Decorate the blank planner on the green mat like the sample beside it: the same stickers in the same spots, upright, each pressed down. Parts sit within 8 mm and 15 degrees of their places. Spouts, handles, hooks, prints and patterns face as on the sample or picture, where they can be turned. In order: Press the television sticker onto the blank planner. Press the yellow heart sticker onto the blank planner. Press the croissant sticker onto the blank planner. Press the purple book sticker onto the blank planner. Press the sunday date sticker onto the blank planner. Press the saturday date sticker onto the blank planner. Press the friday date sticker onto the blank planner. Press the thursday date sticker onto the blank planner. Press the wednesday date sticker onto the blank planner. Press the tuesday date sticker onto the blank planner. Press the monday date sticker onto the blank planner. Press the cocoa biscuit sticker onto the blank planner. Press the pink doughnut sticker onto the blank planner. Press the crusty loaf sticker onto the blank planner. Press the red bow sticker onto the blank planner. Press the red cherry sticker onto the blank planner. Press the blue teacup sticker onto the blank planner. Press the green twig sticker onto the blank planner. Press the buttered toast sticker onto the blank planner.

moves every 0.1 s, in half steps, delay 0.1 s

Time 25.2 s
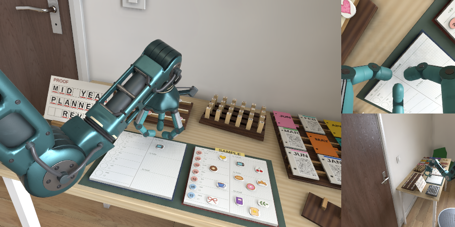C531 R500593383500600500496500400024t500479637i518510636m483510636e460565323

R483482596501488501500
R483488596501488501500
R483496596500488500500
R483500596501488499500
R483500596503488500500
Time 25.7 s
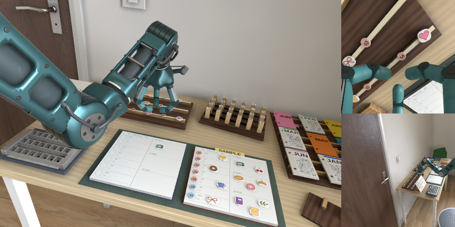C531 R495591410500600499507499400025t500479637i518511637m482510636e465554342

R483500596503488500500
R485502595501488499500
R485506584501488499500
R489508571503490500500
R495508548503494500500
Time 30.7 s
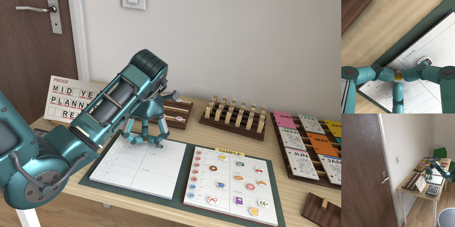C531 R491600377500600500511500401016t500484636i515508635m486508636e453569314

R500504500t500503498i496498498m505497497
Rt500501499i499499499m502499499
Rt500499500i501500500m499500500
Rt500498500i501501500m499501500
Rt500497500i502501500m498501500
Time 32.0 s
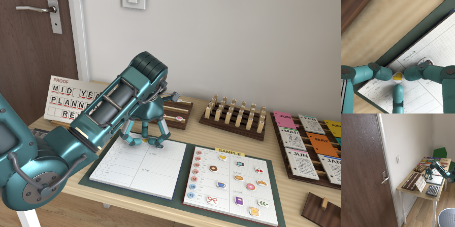C531 R491601377500600500511500401023t500480636i517510636m482510636e453569314

R500490500t500505500
R500490500i496498501m504497500
R500494500t500504500i496498500m504498500
Rt500504500i496497500m504498500
Rt500501499i497498498m503498498
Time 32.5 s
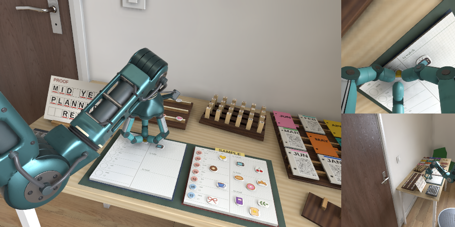C531 R491599377500600500511500401010t500487636i512507637m488507637e453569314

Rt500506496i490494493m510494493
Rt500501500i498499499m502499499
R500504500t500504498i494497497m505497497
R500508500t500499503i502501503m499501503
R500508500t500499502
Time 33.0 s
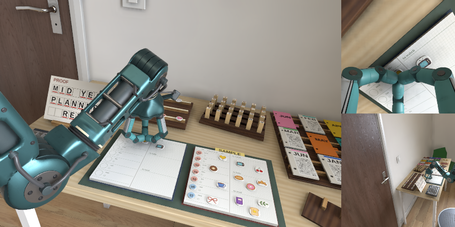C531 R491600377500600500511500401001t500491635i507504635m492505635e453569314

R500508500
hold
hold
R500502500t500499501
R500498500i502501501
R500490500t500498501m499501501
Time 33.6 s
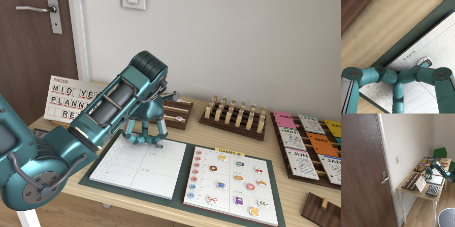C531 R491600377500600500511500401004t500490636i509505636m491505636e453569314

R500484503t500496500i503502500m497502500
R499476521t500492500i507504500m493504500
R496472547500498500500t500491500i508505500m492505500
R493474575
R491478595500496500500
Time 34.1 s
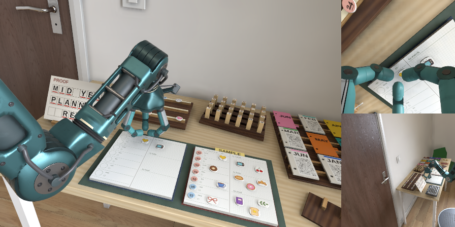C531 R491595384500600500511500401021t500481637i516509637m484509637e457566322

R486482602500496500500
R482484603501496501500
R475490602501496501500
R467496599501496499500
R455498596501496499500
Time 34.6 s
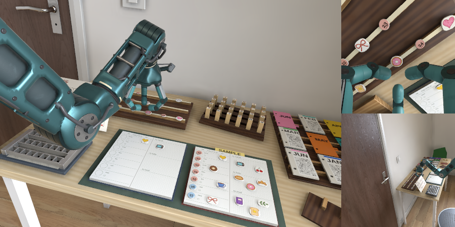C531 R485591414500600499515499401026t500479637i518511637m482510637e460556342

R448500592503494500500
R444502591
R444502588503496500500
R449506577501496499500
R458508562
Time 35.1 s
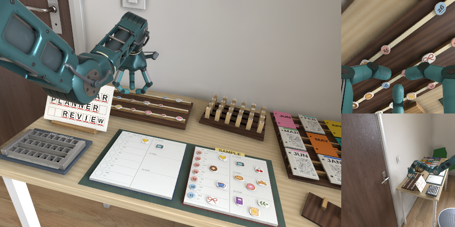C531 R471591437500600499519499402026t500479637i518511637m482510637e456543359

R471508544503498500500
R483504526
R493502510
hold
R500500500
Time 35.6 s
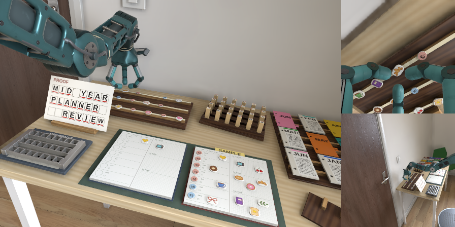C531 R465592445500600500520500402026t500479637i518511637m482510637e454537364

hold
R500502500
R503516500501500507500
R504528499503500511500
R503524497503500508500
R501514499
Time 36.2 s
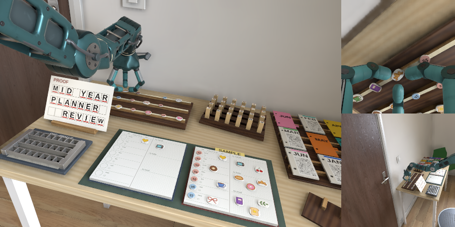C531 R466597445495600502520503402026t500479637i518511637m482510637e456538363

hold
hold
hold
Rt500506500i496498501m505497500
hold
Rt500505500
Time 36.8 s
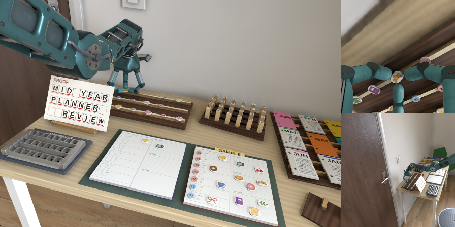C531 R466597445495600502520503402018t500483637i515509636m485509637e456538363

Rt500500499i499500500m502499499
Rt500502498i497498498m504498497
Rt500504497i494497497m507496495
hold
hold
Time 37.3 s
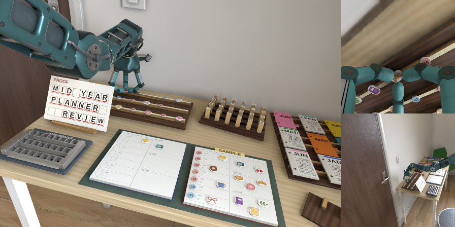C531 R466597445495600502520503402016t500484636i515508636m486508637e456538363

R497496500497500494500
R500486497496500490500
R511476483497502492500i494497496
R525474460499504496500
R541478436500508500500
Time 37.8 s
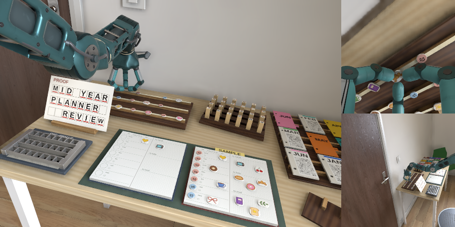C531 R467594443500600500520500402016t500484637i515508636m486508637e455542360

R552482419500510500500
R555492411500512500500
R555498408499512501500
R553500406497512500500
R553500406497512500500
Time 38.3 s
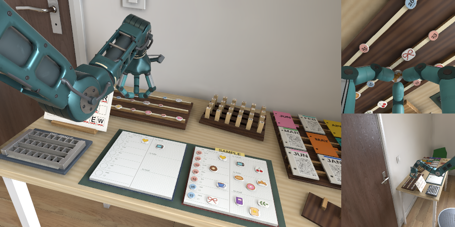C531 R483590417500600501508501400016t500484637i515508636m486508637e459556343

R552502405499512501500
R550502404499510501500
R548502404499510499500
R545504404499512499500
R543510402497512500500
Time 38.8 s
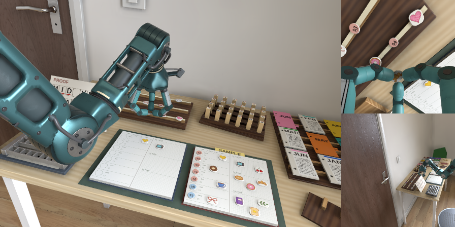C531 R496591390500600501497501400016t500484637i515508636m486508637e460564326

R543514402497512500500
R542516401499512501500
R542516404500512500500
R536512415499510499500
R531510429499508499500
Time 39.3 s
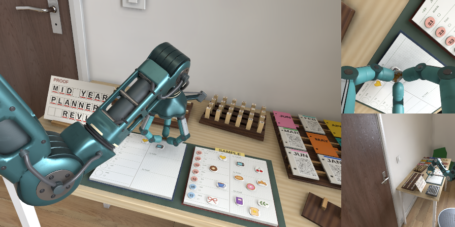C531 R507594366500600501487501401016t500484637i515508636m486508637e458568312

R521508450
R511506472497504500500
R506502489
hold
hold
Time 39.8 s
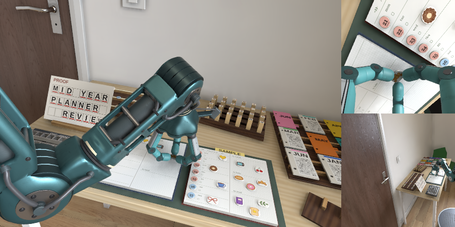C531 R511596357500600500483500401016t500484637i515508636m486508637e458569309

hold
hold
R500512500500490500500
R500522500501482501500
R500522500501484501500
R500516500500492500500
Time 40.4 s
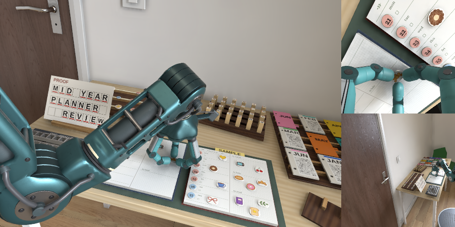C531 R511599357500600500493500400016t500484637i515508636m486508637e458569308

R499510499i494496495m506496496
R499504499t500503498i495497496m504497497
Rt500501499i498499499m502499499
R500502500t500499500i501500500m499500500
Rt500498500i501501500m499501500
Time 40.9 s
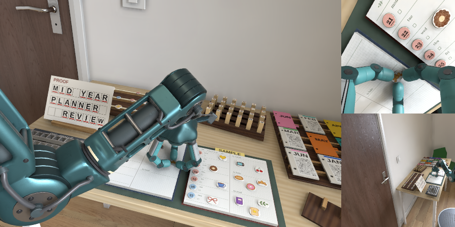C531 R510601357500600500494500400017t500483636i515509636m486508636e457569308

Rt500497500i502501500m498501500
Rt500497500i503502500m497502500
hold
Rt500498501m497502501
hold
Rt500498501m498501501
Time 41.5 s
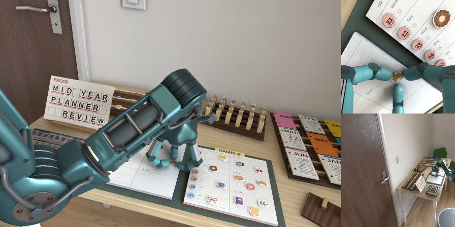C531 R511601357500600500494500400024t500479636i518510636m482510636e457569308

Rm498501501
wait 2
R500494500t500505500i496497500m504498500
R500488500i492495500
R500490503t500505500i496498501m505497500
R501494504t500504500i496498500m505497500
Rt500504500i497498500m505497500
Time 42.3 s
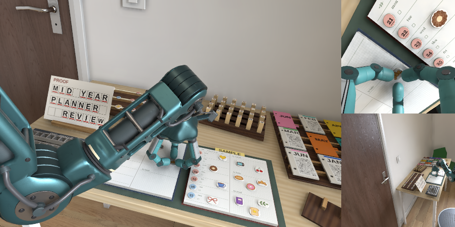C531 R510599357500600500494500400014t500485637i512507637m486508637e458569309

Rt500499499i499499499m501499499
Rt500505497i492496495m507496495
R500502500t500502500i499499500m501499500
R500504500t500503499i497498498m504498498
R500508500t500505496i492495494m509495494
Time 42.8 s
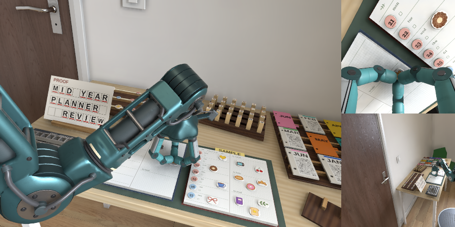C531 R511599357500600500494500400003t500489635i508504635m492505635e458569309

R500508500t500500501i502501501m499501501
R500508500
hold
hold
R499500499t500499501i501501501
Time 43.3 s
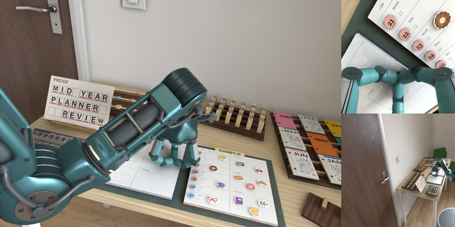C531 R511600357500600500494500400003t500490636i509505635m492505635e458569308

R499496499i501501502m498501502
R500490500t500499501i501500501m499501501
R499482504t500496500i503502500m497502500
R492476523501498499500t500491500i507504500m493504500
R485472544500496500500t500490500i508505500m492505500
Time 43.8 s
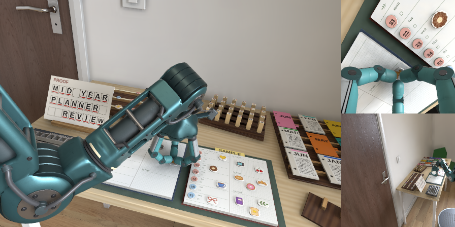C531 R509596360500600500495500400016t500483636i514508636m486508636e459568310

R476474569500496500500
R469478588500496500500t500497500
R464482596500496500500
R462484598500494500500
R458490596
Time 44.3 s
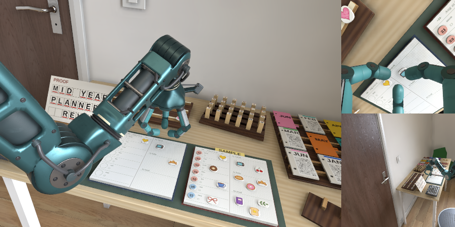C531 R502591382500600499499499400026t500478636i518511637m482510637e462565322

R455496596501496501500
R452498594503494500500
R450498594501494499500
R445500589501494499500
R441500588501496501500
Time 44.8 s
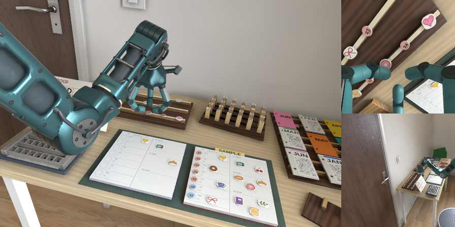C531 R488591408500600499504499400026t500478636i518511637m482511637e460559337

R438500585501496501500
R435498582503494500500
R431498578501494499500
R430500577501496499500
R427500577501496501500
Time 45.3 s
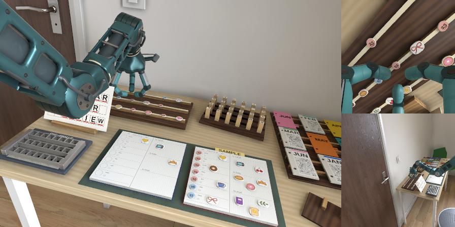C531 R470591431500600499508499400026t500478636i518511637m482511637e454550352

R428502575501494501500
R435506565
R448508553503496500500
R465506536
R479502521
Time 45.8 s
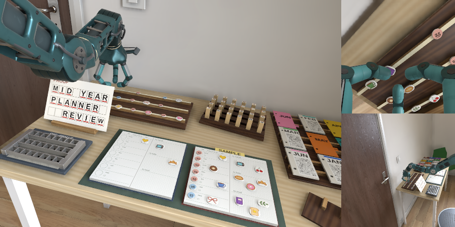C531 R454592447500600500512500401026t500478636i518511637m482511637e447539364

R490500510
hold
hold
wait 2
R501518501503500506500
R501532501504500510500
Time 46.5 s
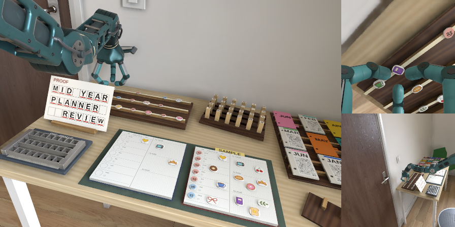C531 R453593448498600501512501401026t500478636i518511637m482511637e447538365

R503526500503500508500
R500512500
R500504500
R499504499
hold
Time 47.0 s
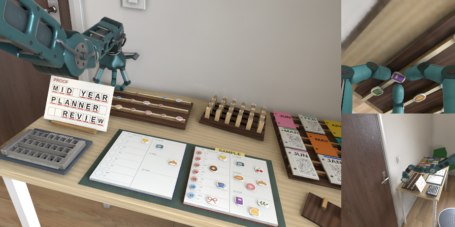C531 R453597448495600503512503401026t500478636i518510636m482511637e448538364

Rt500503500i498499501m503499500
Rt500506500i496498501m504497500
hold
Rt500504500i496498501m504498500
Rt500501499i498499499m503498498
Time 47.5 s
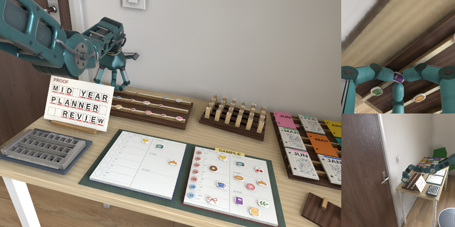C531 R453597448495600503512503401016t500484637i514508636m485508637e448538364

Rt500503497i496498497m506497496
Ri495497496m507496495
Ri495497497m506496496
hold
hold
R499494501497498494500
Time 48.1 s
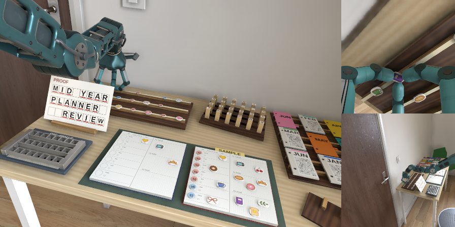C531 R453597448495600503512503401016t500483636i514508635m486508637e448538364

R501486499494500489500
R514476486497502492500t500502499i497498498m504497497
R530470467500504497500
R551476446500508500500
R563484433500510500500t500503498m505497496
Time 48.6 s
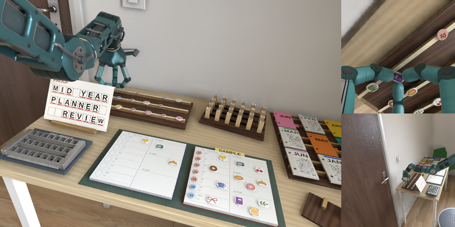C531 R459591441500600501509501400016t500483636i514508636m486508636e449544359

R570492429500510500500i496497497
R572498428497510500500t500504497i495497497m505497496
R573500426497510500500
R572500425500510500500
R566500422500510500500
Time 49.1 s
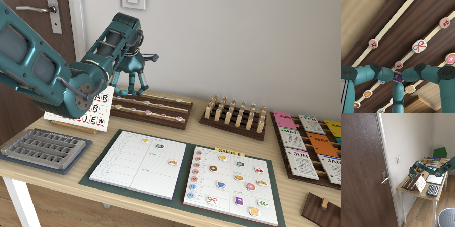C531 R477590423500600501500501400016t500483636i514508636m486508636e457555345

R560500416497510500500
R549500411497510500500
R536502406499510499500
R525502401499510499500
R516500398499510501500
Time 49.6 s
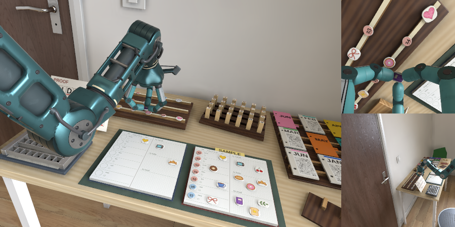C531 R490591399500600501491501400016t500483636i514508636m486508636e458564328

R512500397499510501500
R509504397497510500500
R505510398497510500500
R505516398497510500500i496496497m504496497
R504518397500510500500i496496497m504496497
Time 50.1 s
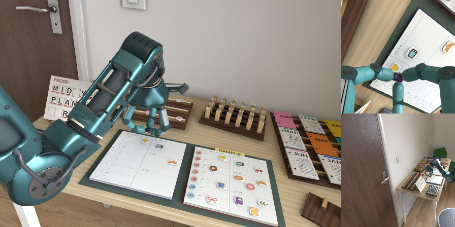C531 R493592367500600500480500402016t500483636i514508636m486508636e451570310

R502516398500510500500i496496497m504496497
R501512411497508500500i496496497m504496497
R500510426497506500500i496496497m504496497
R501508450t500503498i497496498m503497498
R501504470500504500500i498497498m502497498
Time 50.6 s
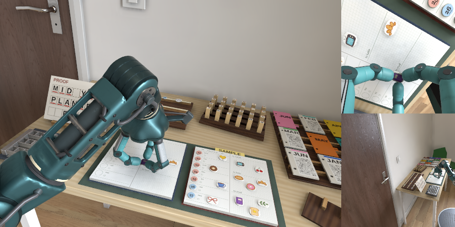C531 R493595345500600501474501404016t500483636i514508636m486508636e441572298

R501502487i498497498m502497498
R500502497i498497498m502497498
R500500500497500500500i498497498m502497498
Ri498497498m502497498
Ri498497498m502497498
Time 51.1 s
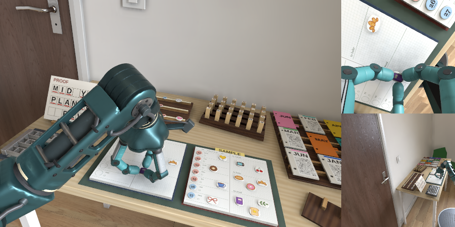C531 R493596344500600500472500404016t500483636i514508636m486508636e440572298

R500502500i498497498m502497499
R501512499500508500500i498497498m502497499
R501522499500516500500i498497498m502497499
R500522500500514500500i498496498m502497498
R499516499501508499500i498496498m502497498
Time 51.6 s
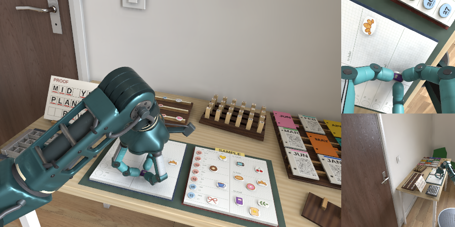C531 R494599343500600499465499406016t500483636i514508636m486508637e438572296

R500510500501504499500i498496498m502497498
Ri498497498m501498498
R500502500t500501500i499499500m500499500
Rt500499500i501500500m499500500
Rt500498500i501501500m499501500
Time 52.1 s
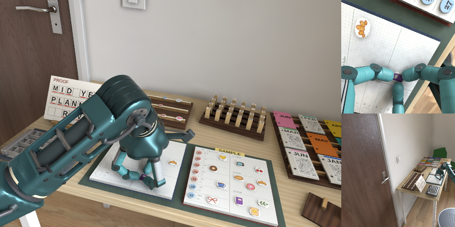C531 R494601343500600500463500407016t500483636i514508636m486508636e436572296

Rt500497500i502501500m498501500
Rt500497500i503502500m497502501
Rm497502501
Rm497502501
hold
hold
